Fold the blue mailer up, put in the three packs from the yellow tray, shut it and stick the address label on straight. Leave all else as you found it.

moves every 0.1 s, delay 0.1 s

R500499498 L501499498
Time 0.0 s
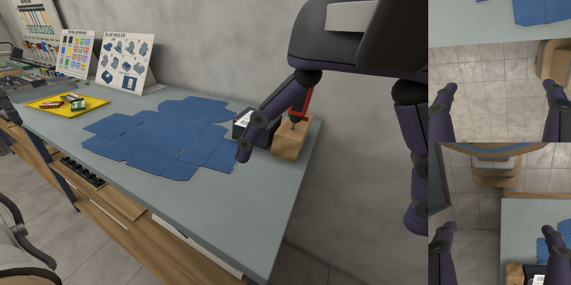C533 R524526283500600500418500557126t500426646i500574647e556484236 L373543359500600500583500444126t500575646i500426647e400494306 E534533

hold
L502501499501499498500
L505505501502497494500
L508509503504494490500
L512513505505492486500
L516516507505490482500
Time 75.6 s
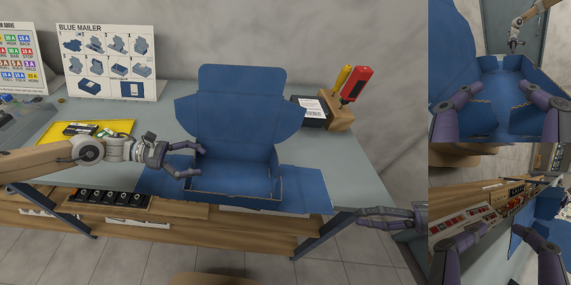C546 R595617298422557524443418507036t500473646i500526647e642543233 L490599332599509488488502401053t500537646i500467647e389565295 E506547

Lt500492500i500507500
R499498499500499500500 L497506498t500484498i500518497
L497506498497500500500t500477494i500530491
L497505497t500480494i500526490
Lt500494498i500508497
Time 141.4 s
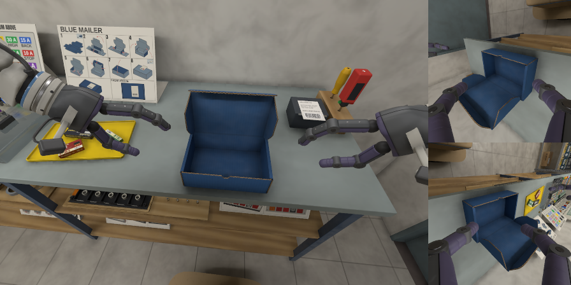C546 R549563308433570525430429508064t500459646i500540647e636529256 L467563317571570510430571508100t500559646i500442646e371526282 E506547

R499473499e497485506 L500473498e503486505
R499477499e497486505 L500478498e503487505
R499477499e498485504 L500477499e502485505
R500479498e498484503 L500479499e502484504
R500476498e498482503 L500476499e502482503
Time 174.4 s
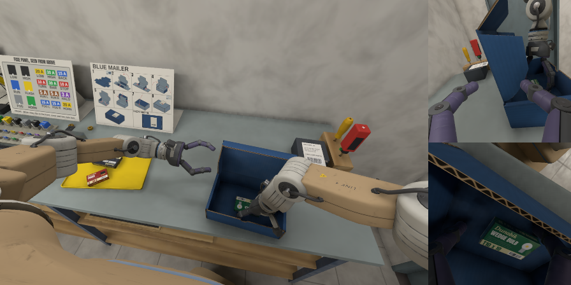C546 R537656319494598520403500476100t500441646i500558647e575559273 L494624352599507484483522404064t500540645i500460646e409576317 E525547

Rt500502501i500498501
L501499499
hold
hold
R500500498t500507501i500493501 L480495502505503504500t500506500i500494500
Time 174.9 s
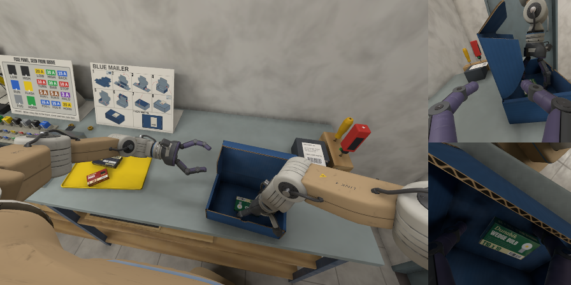C546 R537656319495598520403500476100t500441646i500558646e575559273 L493623352598507484483522404064t500541645i500460646e408576317 E525547

R499491498t500512500i500487500 L460492506510507508500t500518500i500482500
R498481497i500488500 L449490508514509511500t500529500i500471500
R499473495t500507500i500489500 L450492507515510513500t500525501i500477501
R501467493t500504500i500488500 L451494507518513516500t500517500i500483499
R504463492t500503500i500488500 L452496508521515518500t500505500
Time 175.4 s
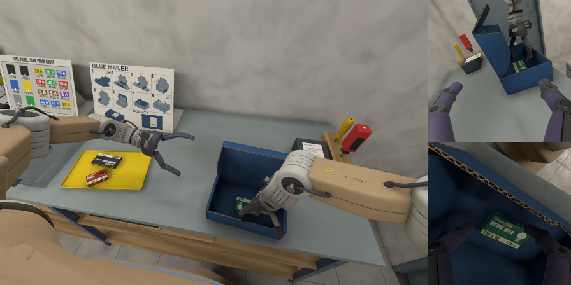C546 R537647317495598521403500476072t500454646i500543647e579553273 L470621356592530474463538415126t500573646i500430647e401559322 E525547

R507459489499501502500t500506500i500488500 L452497510523516519500t500503499
R510458485499502504500t500508500i500488500 L451498510523516520500t500501500
R514460480499504507500t500511500i500495500 L452499510523515520500t500501500i500499500
R518462476499506510500t500512500i500495500e546483484 L451499509523515520500
R521466475499508513500t500505500i500498500e551486477 L452499508523516520500
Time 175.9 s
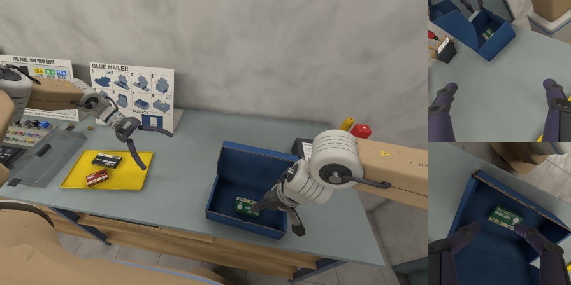C546 R542627309487597521402491481046t500467646i500529647e596543269 L445622361569567473431549447126t500575646i500426646e401539326 E525547

R524469475499509515500t500508498i500483496 L451499508523516521500
R525474478499509516500t500505500i500498500 L452500508523516521500
R525477481499509516500t500509498i500490497 L452501507523515520500
R525480482499510516500t500501501i500506502 L452504507521514519500e484498488
R526480482499510517500i500505501 L452507507519513518500e483506487
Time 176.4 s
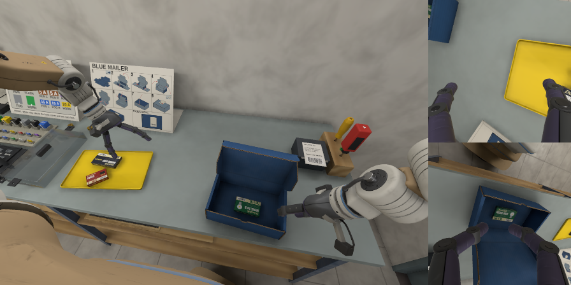C546 R553613299466591525406465498027t500476645i500520645e620541251 L419624367537593492408536486126t500575646i500426646e394530321 E525547

R525481483499509517500 L455510506517512516500e483509487
R525481483499509516500 L456513505515511514500e484512487
R525481483499510516500 L456514506515510513500e484512486
R525481482499510517500 L455515506515509513500e484514484
R525480483500509517500 L456514506515509513500e485513483
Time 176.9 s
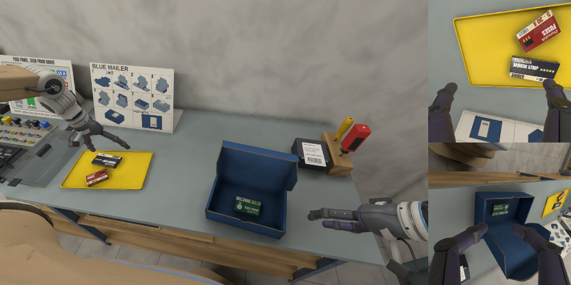C546 R564605292448580531419443512035t500474646i500526646e633542230 L399631371517598511402516509126t500575646i500426646e386534315 E525547

R524482482500509516500 L457513505514509512500e487511484
R516488488500506510500 L472508503510506508500
hold
L498499500
hold
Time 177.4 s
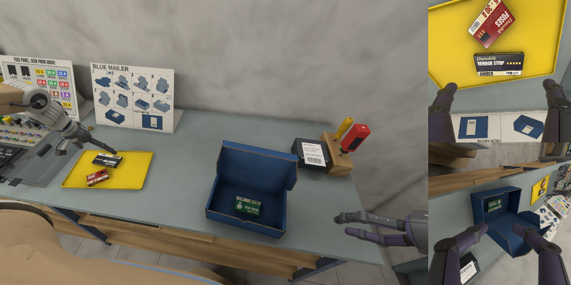C546 R571599287439570537432430520035t500474646i500526647e637542211 L385636374506597525402501520126t500575646i500426646e381538310 E525547

hold
hold
R501499497
R502500497 L500498498
hold
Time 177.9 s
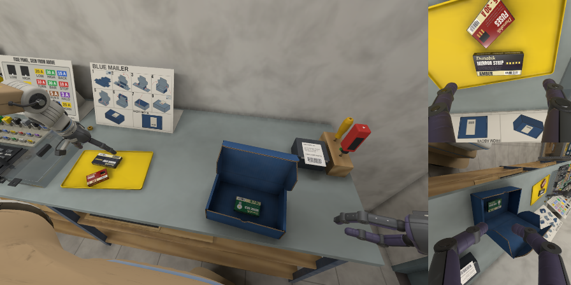C546 R571599287438570536432430520035t500474646i500526647e637542211 L384636374506597525402501520126t500575646i500426646e380538309 E525547

hold
hold
L502512500
L503526503
L504531503
L503527503
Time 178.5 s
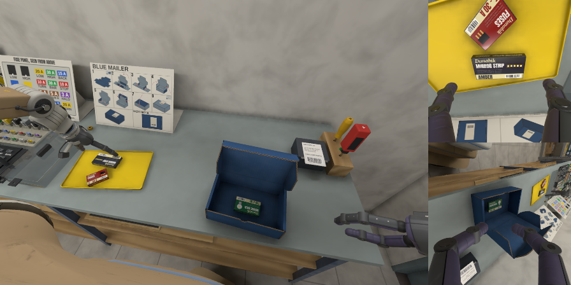C546 R572599287439570536432430520035t500474646i500526647e637542211 L385641375506597525402501520126t500575646i500426646e383540312 E525547

L502522501
L501517500
L501513499
L501511499
L501507499
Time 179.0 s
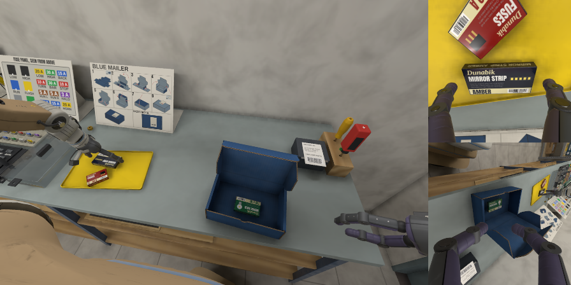C546 R572599287439570536432430520035t500474646i500526647e637542210 L385654376506597525402501520126t500575646i500426646e389547317 E525547

hold
hold
hold
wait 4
Lt500488500i500512500
hold
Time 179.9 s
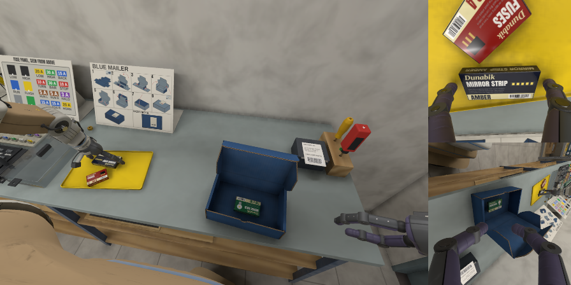C546 R572599287438570536432430520035t500474646i500526647e637542210 L385655376506597525402501520126t500572647i500429647e389548317 E525547

Lt500489499i500511499
Lt500493499
Lt500497500i500501500
Lt500500502i500511502
Lt500493503i500523503
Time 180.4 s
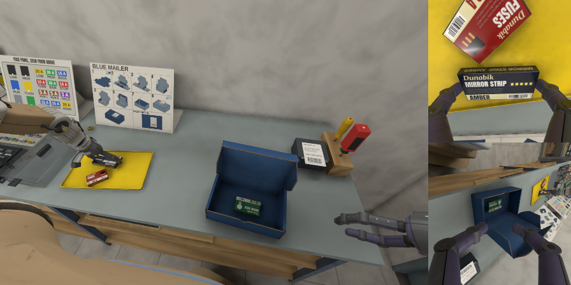C546 R572599287438570536432430520035t500474646i500526647e637542210 L385655376506597525402501520107t500562646i500438646e389548317 E525547

Lt500486503i500530502
Lt500483502i500525501
L500499499t500479501i500526499
hold
hold
Li500528500
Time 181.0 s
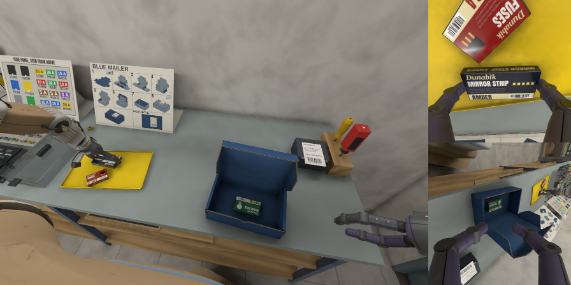C546 R572599287438570536432430520035t500474646i500526647e637542210 L385655376506597525402500520103t500562647i500442647e389548317 E525547

L501498499
L501497499
L501489498
L500480497
L500470496
L501464493
L508463489500501500500
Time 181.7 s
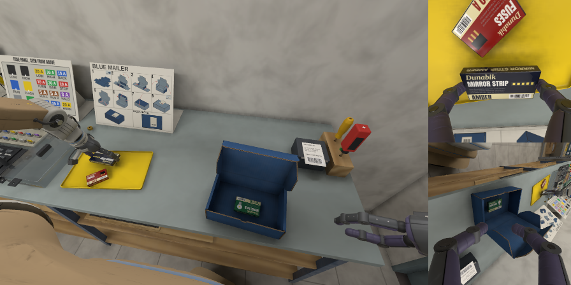C546 R572599287438570536432430520035t500474646i500526647e637542210 L385647375506597526402500520103t500562647i500442647e384542313 E525547

L516466485
L529474481
L539483477499501500500
L546490475
L550493473
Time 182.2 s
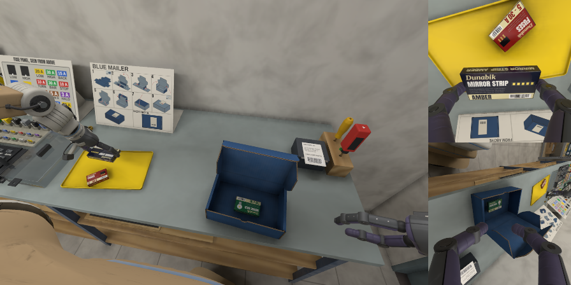C546 R572599287438570536432430520035t500474646i500526647e637542211 L398634367505597525402500522103t500562647i500442647e377538305 E525547

L550494474
L551494473500501499500
L551494473500502499500
L551495473
L550495473499501500500
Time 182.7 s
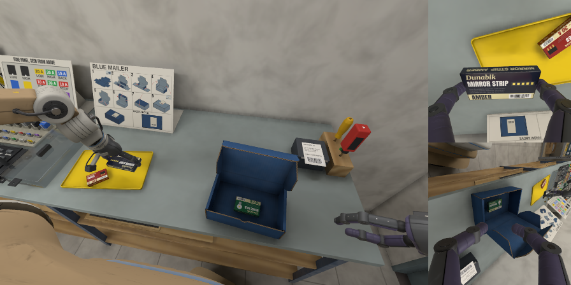C546 R572599287438570536432430520035t500474646i500526647e637542211 L423632354506596526403500523103t500562647i500442647e381538310 E525547

L551494473e529498532
L549494474e535497534
L550494474500501500500e543497537
L551495473e551500537
L550494474499501500500e559498534
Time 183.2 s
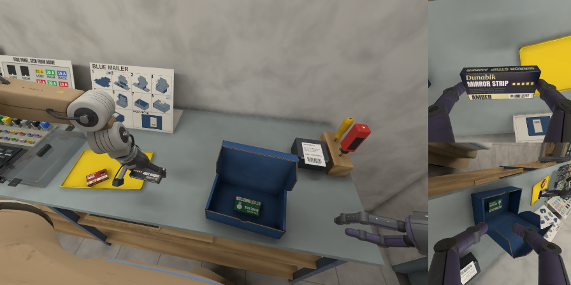C546 R571599287439570536432430520035t500474646i500526647e637542211 L449630341506596526403499525103t500562647i500442647e400537327 E525547

L550494474499501499500e564498528
L550495473e572493524
L550495474500501500500e579487518
L550495476e581482508
L551497478e575487499
